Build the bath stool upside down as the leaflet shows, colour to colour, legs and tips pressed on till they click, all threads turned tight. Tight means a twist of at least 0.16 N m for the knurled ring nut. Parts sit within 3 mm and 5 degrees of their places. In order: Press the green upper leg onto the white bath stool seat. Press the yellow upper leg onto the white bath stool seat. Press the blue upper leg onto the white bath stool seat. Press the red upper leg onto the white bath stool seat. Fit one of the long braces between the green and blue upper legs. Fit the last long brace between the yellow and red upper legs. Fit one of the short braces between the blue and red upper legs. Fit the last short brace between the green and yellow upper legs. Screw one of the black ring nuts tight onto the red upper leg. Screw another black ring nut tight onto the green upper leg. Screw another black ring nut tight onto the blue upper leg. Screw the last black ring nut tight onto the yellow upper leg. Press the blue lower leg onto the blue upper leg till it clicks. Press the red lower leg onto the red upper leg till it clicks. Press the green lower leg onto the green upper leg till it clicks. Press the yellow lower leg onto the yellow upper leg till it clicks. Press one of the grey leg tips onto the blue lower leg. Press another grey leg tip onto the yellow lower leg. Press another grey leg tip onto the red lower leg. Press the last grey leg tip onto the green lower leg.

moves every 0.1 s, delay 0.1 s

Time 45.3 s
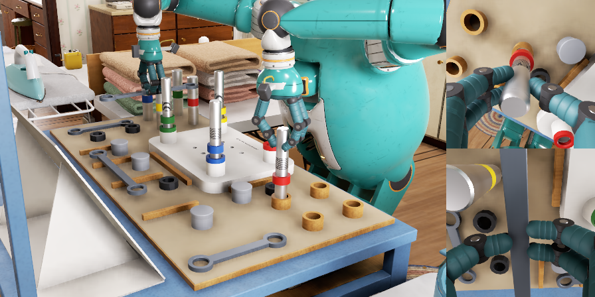C520 R452594612500600500551500414012t500484629i512513631m488513631e459541686 L529591506505600497413506549014t500515644i512485645m488483646e596532481

R516452477500521499500
R523460467501531500500
R529475459501538500500
R532488454500542500500 L500498500
R533496453500544499500 L500487500
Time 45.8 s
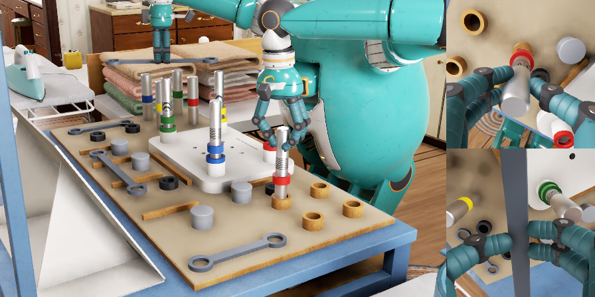C520 R464573596500600500501500400012t500484629i512513631m488513631e457530671 L529591506505600497413506549014t500515644i512485645m488483646e596532481

R533497453500545499500e504484452 L499474501
R533498454499544500500 L499461507
R533497455499543500500t500522484i500480487m500480487 L499454516t500472485i500522490m500525489
R528499461500537500500 L499459531t500469482i500525488m500528487
R522501469500530500500 L498469545t500466478i500527486m500530485
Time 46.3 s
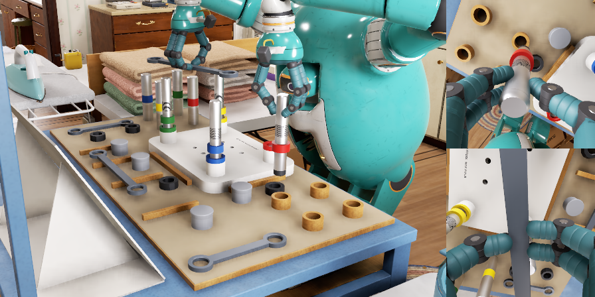C520 R483571569500600501425500434012t500484629i512513630m488513631e462522640 L529571513505600497413506549014t500515644i512486645m488483646e592526483

R513510482499519500500 L497477554e471482509
R505517493499508500500 L497483557501500500500
R501513499 L498485558t500467479
L498488555
L499500546
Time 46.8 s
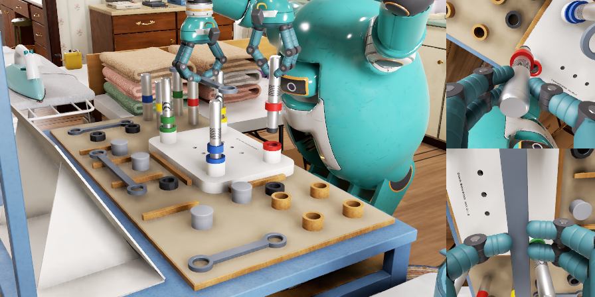C520 R487576564500600500414500449012t500484629i512513630m488513631e463523634 L528562543505600497413506549013t500515643i512486645m488483645e573517490

L499513534e477493512
L500522519
L500524507
L500516501
L500505499
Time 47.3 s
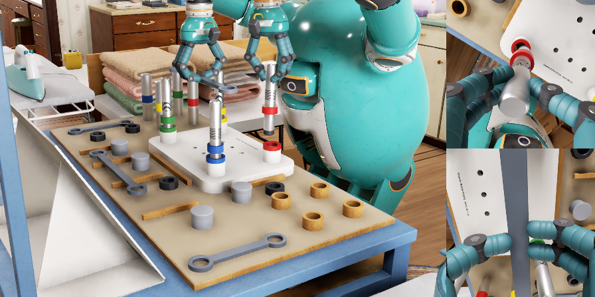C520 R487576564500600500414500449012t500484629i512513630m488513631e463523634 L528571553506600497413506549013t500515643i512486645m488483645e566516492

hold
hold
R500500500 L502506499500500499500
L504513499500500498500
L503515499
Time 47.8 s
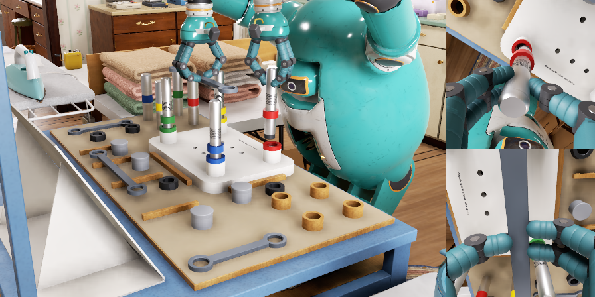C520 R487576564500600500414500449012t500484629i512513630m488513631e463522634 L528573553506600497413507549013t500515643i512486645m488483645e566518492

L501514500
L501519500
L501524500
L500522500
L499518500
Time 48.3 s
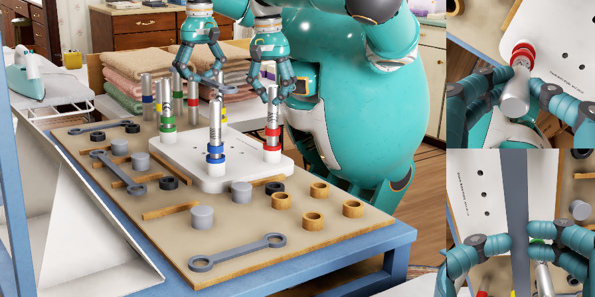C520 R487576564500600500414500449012t500484629i512513630m488513631e463523634 L529584552507600497413508549013t500515643i512486645m488483645e564523490

L500515500
L501517500e497505500
L501518499500500499500
L501514499m500530487
L499500499500500500500
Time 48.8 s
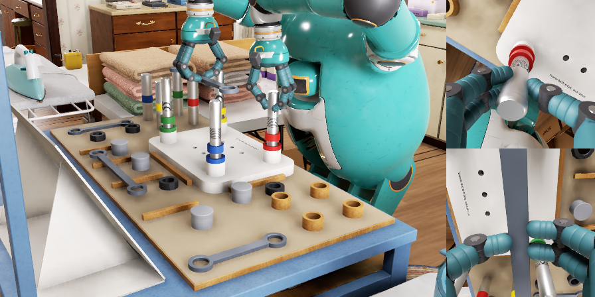C520 R487576564500600500414500449012t500484629i512513630m488513631e463523634 L529586553507600497413507549013t500513642i512485645m488481645e563524490

hold
hold
hold
hold
R490502492 L499503499t500481491i500516494m500518494
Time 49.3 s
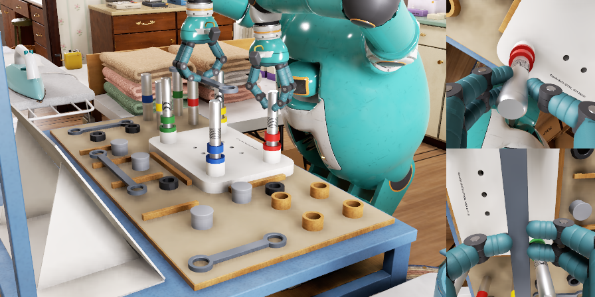C520 R487576564500600500414500449012t500484629i512513630m488513631e463523634 L529586553507600497413508549013t500513642i512485645m488481645e563524490

R481504485 L499504500t500498500i500502500m500502500
R482508486500501500500 Lt500501500i500499500m500499500
R488513491 Lt500502500i500498500m500498500
R494517496 Lt500504500i500497500m500498500
R499520499 L500499500t500509501i500492500m500494500
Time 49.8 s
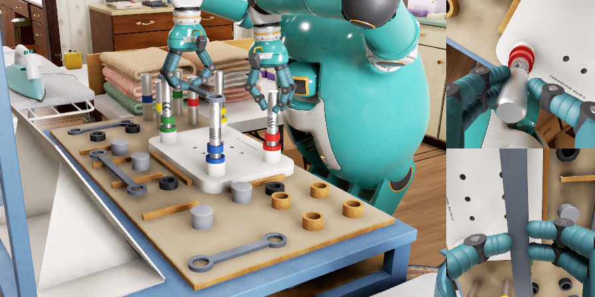C520 R480581558500600500414500449012t500484629i512513630m488513631e463526631 L528587552507600497413508549019t500515643i512482646m488478646e563524490

R501526500 L500486500t500519502i500481500m500484500
R501532500e497513497 L500471499t500517502i500482500
R500534500e497513498 L500459495t500512501i500489500m500492500
R500534500 L501453489t500506501i500496501
R500529500 L504464472501500500500i500500501
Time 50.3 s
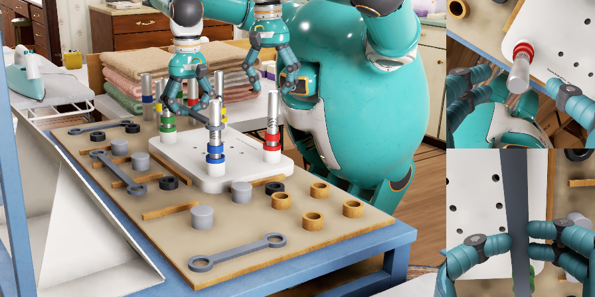C520 R480596558499600500414499449012t500484629i512513630m488513631e462532630 L529573551506600497413507549054t500535645i512464646m488464646e566519491

R500520500 L505478455501500501500
R501511499 L507490443501500502500
L508497438e550511486
R500501500 L508499438500500501500
L508499437500500502500
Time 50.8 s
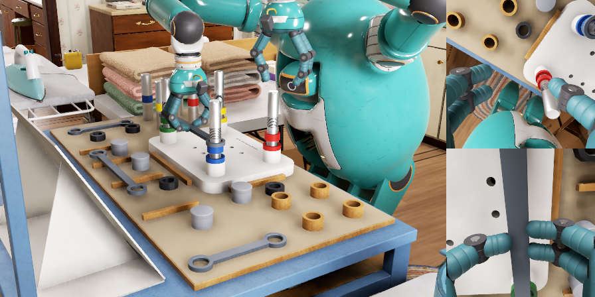C520 R480604558499600500414499449012t500484629i512513631m488513631e461537630 L532564524504600499413504549056t500537646i512464647m488464646e588521485

L508500437
L508500438500500501500
L507499441500500502500
L506500447
L504505463
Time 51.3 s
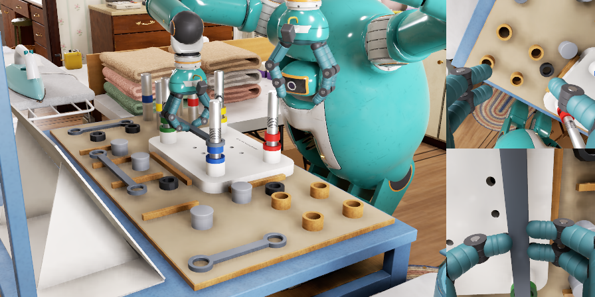C520 R480604558499600500414499449012t500484629i512513631m488513631e461537630 L536563492500600501413500549056t500537646i512464647m488464646e606527483

L502510479
L500507491499500501500
L500503498
hold
hold
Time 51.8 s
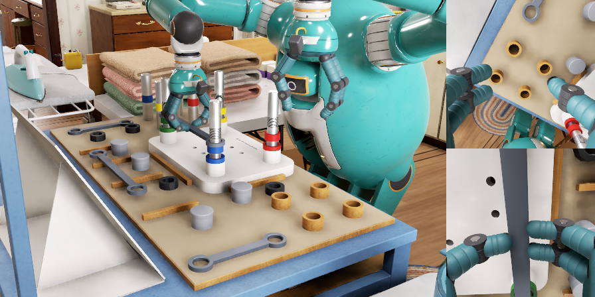C520 R480604558499600500414499449012t500484629i512513631m488513631e461537630 L537566483499600500413499549056t500537646i512464647m488464646e609528483

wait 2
Rt500516491i500482492m500482492
Rt500506505i500498507m500498507
Rt500480518i500527519m500527519
Rt500453518i500549518m500549518
Rt500447510i500551509m500551509
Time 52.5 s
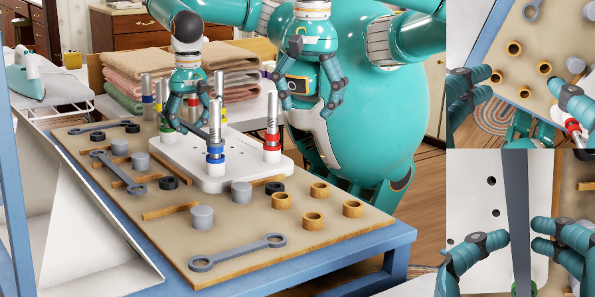C520 R480604558499600500414499449033t500475642i512525645m488525645e461537630 L537566483499600500413499549056t500537646i512464647m488464646e609528483

Ri500535498m500535498
Ri500520495m500520495
Rt500492498
Rt500494498
hold
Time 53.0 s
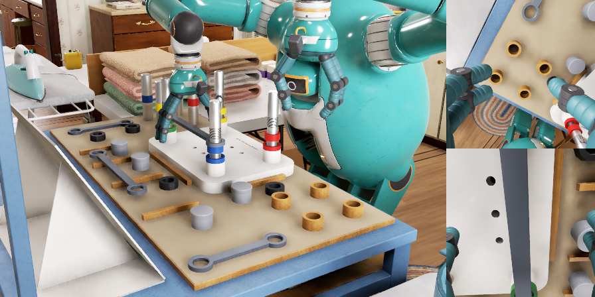C520 R480604558499600500414499449126t500426646i512574647m488574647e461537630 L537566483499600500413499549056t500537646i512464647m488464646e609528483

Lt500502501i500498501m500498501
Rt500500499 Lt500512503i500489503m500489503
Rt500501500 Lt500523503i500476502m500476503
Lt500532500i500472500m500469500
Lt500524498i500473497m500474498
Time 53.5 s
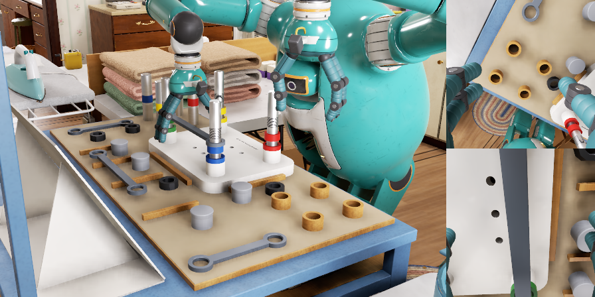C520 R480604558499600500414499449126t500425645i512574647m488574647e461537630 L537566483499600500413499549099t500559649i512443650m488442650e609528483

Lt500517496m500484497
Li500491498
hold
hold
R500487500t500509500i500491500m500491500 L493512494500504500500t500489500i500509500m500508500
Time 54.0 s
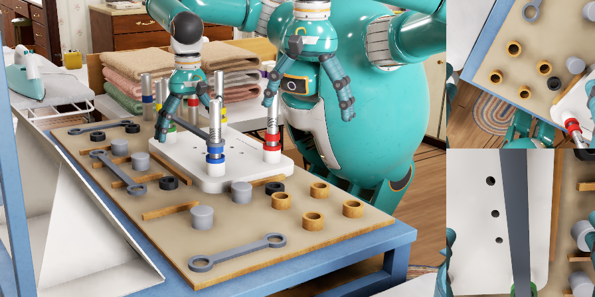C520 R480604558499600500414499449126t500425645i512574647m488574647e461537630 L537566483499600500413499549126t500575645i512426647m488427647e609528483

R499474500t500512500i500488500m500488500 L486526487500508500500t500487500i500512500m500511500
R491469498t500511500i500489500m500489500 L480540481500512500500t500488500i500511500m500511500e485507496
R480471497t500508500i500489500m500489500 L475549476500515500500t500492499i500511499m500510499e479509495
R464483495t500507500i500489500m500489500 L472553474500517500500t500494500i500511500m500510500
R451495492500499500500t500506500i500489500m500489500 L471554474500518500500t500494500i500511500m500511500
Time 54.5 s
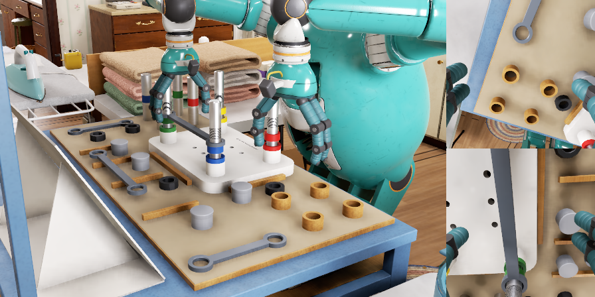C520 R471590557499600500414499449099t500440646i512556647m488556647e461532631 L525587473500600501427499568098t500559645i512444647m488443647e600533481

R445504492t500506500i500489500m500489500e500509493 L473554475500517500500t500494500i500512500m500511500
R443504491500499500500t500506500i500489500m500489500e503507489 L476552478500516501500t500493500i500512496m500511498
R443507491t500507500i500489500m500489500e505510483 L485545486499513501500t500493500i500512491m500511493
R447513492t500508500i500489500m500489500e507514479 L494535494499510501500t500492500i500513485m500512488
R460525494t500509500i500488500m500488500e506518481 L499519499t500492497i500511488m500512486
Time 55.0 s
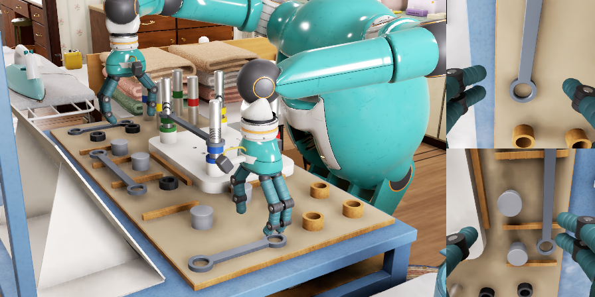C520 R441594552501600500415501448073t500450646i512540647m488540647e463538623 L515613463500600501447499585069t500549646i512464638m488462640e587544479

R474533496t500509500i500488500m500488500 L500505500t500491493i500510492m500511490
R486536498t500509500i500489500m500489500 L501501500500500500500t500491490i500510497m500510495
R496527499t500509500i500494500m500494500 L500499500t500487486i500506499m500509498
R500516500t500511500i500496500m500496500 Lt500489490i500505500m500505500
Rt500512500 Lt500492494i500503500m500504500
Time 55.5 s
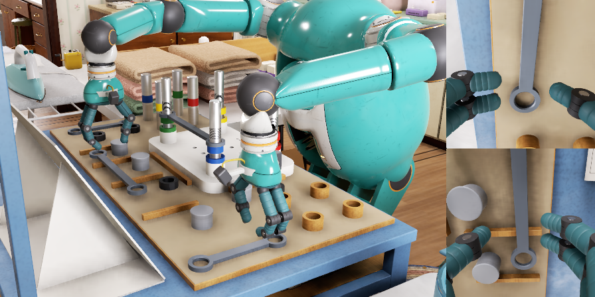C520 R434609551500600500415500448046t500464646i512527647m488527647e464547619 L515614463500600501448499586038t500531631i512476630m488476631e587544479

R500500499t500510498i500491498m500491498 Lt500495498
Rt500504500i500499500m500499500 Lt500495500
R500500500500499500500t500501500i500501500m500501500 Lt500495500
R500500500
Lt500498500
